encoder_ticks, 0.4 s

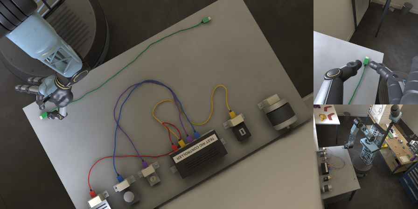R joints 6 39 2 138 93 -43 81, 462 -219 67, -5 -67 -74, -100 2 5, 20, tips 0 -23 176, 30 125 157, 0 20 178, -30 125 157. Torso joints 527. Base. Camera 820 -11 1486, -6 6 -100, 72 70 0
2120,2488,2068,3617,3103,1555,2969,20,0,-23,176,30,125,157,0,20,178,-30,125,157,527,0,0,2048

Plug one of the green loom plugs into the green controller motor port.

2127,2511,2072,3591,3159,1552,2958,20,0,-24,176,30,124,156,0,20,178,-30,125,156,527,0,0,2048
